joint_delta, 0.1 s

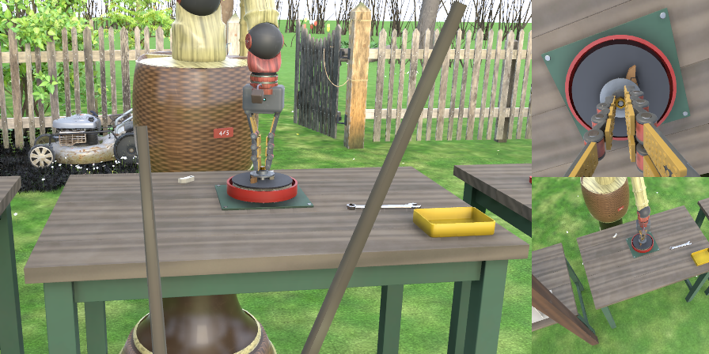R joints 7 27 34 98 0 21 -151, 538 -58 88, 0 0 -100, -60 -80 0, 11. Torso joints 384. Base. Camera 1823 -777 455, -84 48 -27, 49 87 2

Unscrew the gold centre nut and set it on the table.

R500498501500499501331496 B500500500
